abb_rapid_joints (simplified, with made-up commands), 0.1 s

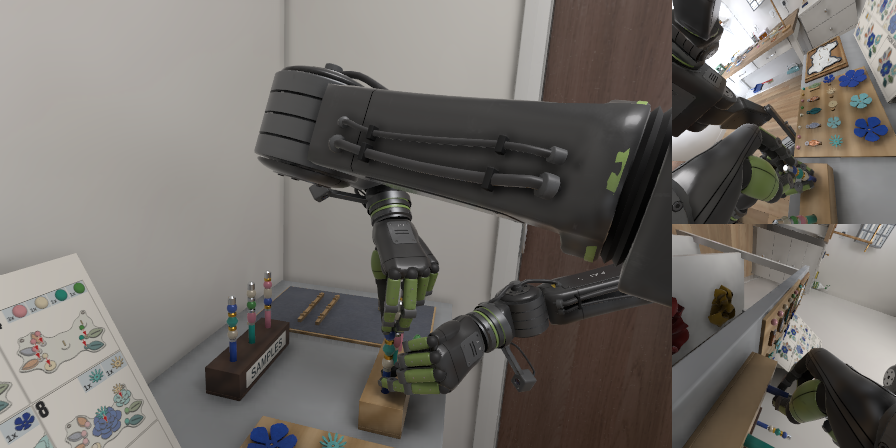R joints 70 -2 -103 67 -15 24 6, 429 278 70, 46 80 -37, -87 50 1, 0, tips 16 37 124, 16 57 125, 7 45 63, -10 43 56, -22 42 51. L joints 100 41 -111 78 123 -109 -142, 433 280 155, -2 1 -100, 100 2 -2, 6, tips 16 -35 124, 24 -57 126, 6 -57 126, -10 -43 56, -22 -42 51. Torso joints 472. Base. Camera -65 479 404, 95 -22 -21, -22 -97 3
T_ROB_R: MoveAbsJ [69.8,-2.1,-103.2,67.3,-14.6,23.7,5.9], v10, fine, tool0;
T_ROB_R: g_MoveTo 0.0;
T_ROB_R: Set_thumb [15.5,36.5,124.5];
T_ROB_R: Set_index [15.9,56.9,125.2];
T_ROB_R: Set_middle [6.7,44.6,63.1];
T_ROB_R: Set_ring [-10.3,42.9,55.6];
T_ROB_R: Set_little [-21.9,41.8,50.6];
T_ROB_L: MoveAbsJ [100.4,40.7,-111.1,78.2,122.8,-108.6,-142.5], v10, fine, tool0;
T_ROB_L: g_MoveTo 6.5;
T_ROB_L: Set_thumb [15.6,-35.2,123.7];
T_ROB_L: Set_index [24.5,-56.6,125.7];
T_ROB_L: Set_middle [6.5,-56.6,125.6];
T_ROB_L: Set_ring [-10.0,-43.2,55.5];
T_ROB_L: Set_little [-21.9,-41.6,50.7];
Set_torso [472.3];
Set_base [0.0,0.0,0.0];

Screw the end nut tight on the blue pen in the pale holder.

T_ROB_R: MoveAbsJ [69.9,-2.0,-103.3,67.7,-14.7,23.6,6.0], v20, fine, tool0;
T_ROB_R: Set_thumb [16.5,52.5,118.5];
T_ROB_R: Set_index [18.9,43.1,120.5];
T_ROB_R: Set_middle [6.7,44.1,63.7];
T_ROB_R: Set_ring [-10.6,42.4,56.0];
T_ROB_R: Set_little [-21.4,41.3,51.6];
T_ROB_L: MoveAbsJ [101.2,41.6,-112.3,78.0,125.3,-106.4,-138.2], v50, fine, tool0;
T_ROB_L: g_MoveTo 18.9;
T_ROB_L: Set_thumb [15.6,-28.1,123.7];
T_ROB_L: Set_index [24.5,-65.6,124.7];
T_ROB_L: Set_middle [6.5,-65.6,124.6];
T_ROB_L: Set_ring [-10.0,-41.2,59.5];
T_ROB_L: Set_little [-21.9,-40.6,53.7];
Set_base [-0.2,0.0,0.0];
